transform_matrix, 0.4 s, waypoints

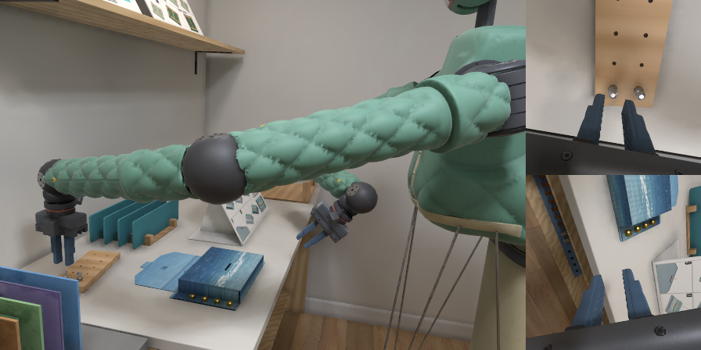R 448 -20 85, 71 -3 -71, 71 -3 71, 24. L 1011 283 73, 0 0 -100, -100 4 0, 23. Base. Camera 357 1085 517, 19 -96 -22, -98 -21 5
right matrix: 0.044 0.706 0.706 0.448 0.999 -0.031 -0.031 -0.020 -0.001 0.707 -0.707 0.085; gripper: 0.024
left matrix: -0.038 -0.999 -0.001 1.011 -0.999 0.038 0.003 0.283 -0.003 0.001 -1.000 0.073; gripper: 0.023
base: 0.000 0.000 0.000

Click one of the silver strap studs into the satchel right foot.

right matrix: 0.044 0.706 0.707 0.449 0.999 -0.031 -0.032 -0.020 0.000 0.707 -0.707 0.084
left matrix: -0.038 -0.999 0.006 1.014 -0.999 0.038 0.001 0.281 -0.001 -0.006 -1.000 0.033
